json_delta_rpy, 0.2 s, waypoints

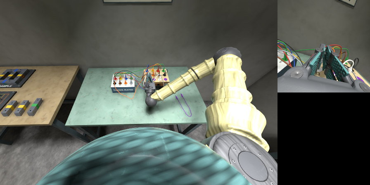R 702 -274 205, 96 -25 11, -25 -97 4, 6. Base. Head -16 53. Camera 122 -21 809, 58 -17 -80, -28 -96 0

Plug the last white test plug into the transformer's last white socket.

{"arm": {"position": {"x": -0.8, "y": -0.3, "z": 0.6}, "rotation": {"roll": -0.4, "pitch": 0.1, "yaw": 0.0}, "grip": 0.15}, "base": {"forward": -0.1, "left": 0.0, "turn_left": 0.0}, "head": {"pan": 0.1, "tilt": 0.0}}
